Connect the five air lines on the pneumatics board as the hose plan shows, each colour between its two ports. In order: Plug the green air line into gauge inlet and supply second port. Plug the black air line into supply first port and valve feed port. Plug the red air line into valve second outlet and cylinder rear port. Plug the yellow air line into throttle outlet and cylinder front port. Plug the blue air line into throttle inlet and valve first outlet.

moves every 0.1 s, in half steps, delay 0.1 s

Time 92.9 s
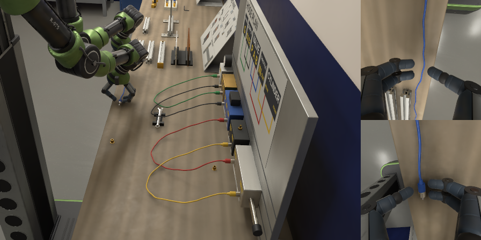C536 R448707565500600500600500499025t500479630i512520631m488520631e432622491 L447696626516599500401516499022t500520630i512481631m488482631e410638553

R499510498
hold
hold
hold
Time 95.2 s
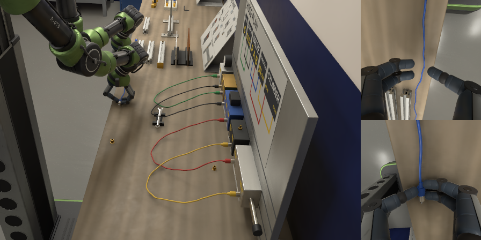C536 R448708565500600500600500499008t500487628i512512630m488513630e432622491 L447696626516599500401516499022t500520630i512481631m488482631e410638553

R498460490500498494500t500506497i500495498
R501442480500496487500
R501418461501496478500
R501402440500496472500
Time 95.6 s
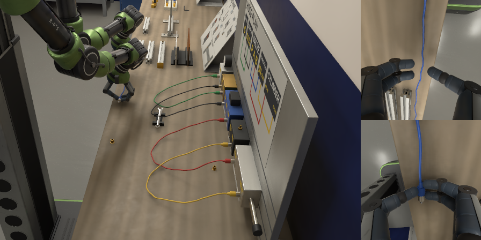C536 R448702564503600500600497500008t500488628i512512630m488513630e429626486 L447696626516599500401516499022t500520630i512481631m488482631e410638553

R500398417503498467500
R501404397502498465500
R502420382504498464500
R504436371504496464500
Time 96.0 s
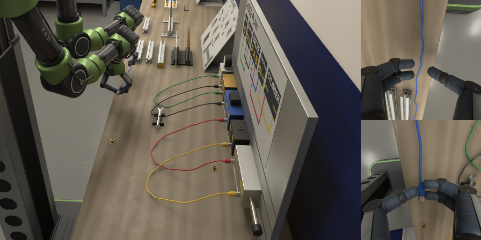C536 R449687552520598502598480502008t500488628i512512630m488513630e421634469 L447696626516599500401516499022t500520630i512481631m488482631e410638553

R505452362505494466500
R507464357505490466500
R507468355505488468500
R505468356504488469500
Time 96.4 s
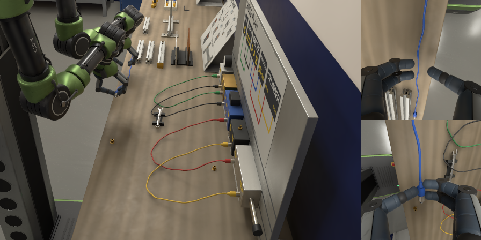C536 R451680535534594506594466504008t500488628i512512630m488513630e415637454 L447696626516599500401516499022t500520630i512481631m488482631e410638553

R502462359502488470500
R499456362500488470500
R496446365500488470500
R495440370499488473500
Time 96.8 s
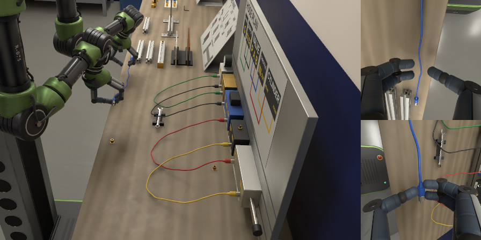C536 R452674511550586511586449509008t500488628i512512630m488513630e403637428 L447696626516599500401516499022t500520630i512481631m488482631e410638553

R494438383499488475500
R493440398498490477500
R493446417498492482500
R494454432497494486500
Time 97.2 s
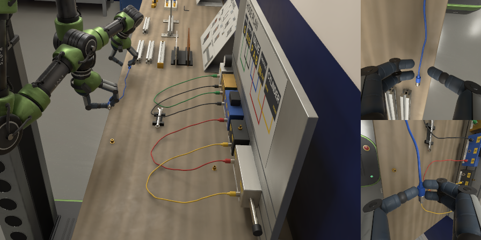C536 R452666495558580514579440514008t500488628i512512630m488513630e397633415 L447696626516599500401516499022t500520630i512481631m488482631e410638553

R497464450498496488500
R495472463
hold
hold
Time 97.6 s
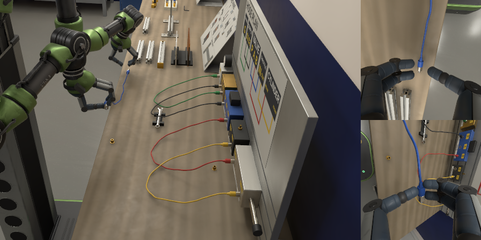C536 R451659486563576515574435517008t500488628i512512630m488513630e392629406 L447696626516599500401516499022t500520630i512481631m488482631e410638553

R499496496499500498500
R499498498
hold
hold
L500508500499500504500t500501500i500499500m500498500
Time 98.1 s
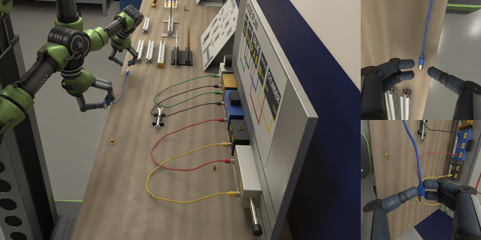C536 R451658485564575515573434517008t500488628i512512630m488513630e392629405 L447696626516599500401516499022t500520630i512481631m488482631e410638553

L503518501499502509500
L504532505500502517500m500498500
L507540506501504521500t500501500i500499500
L505540507502504523500
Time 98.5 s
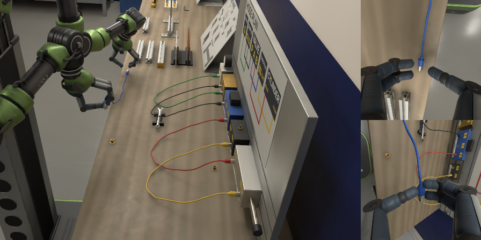C536 R451658485564575515573434517008t500488628i512512630m488513630e392629405 L447700626509600499400509500024t500521630i512480631m488480631e412638555

L507534506502504518500
L503530503
L501528502500502506500
L499524498
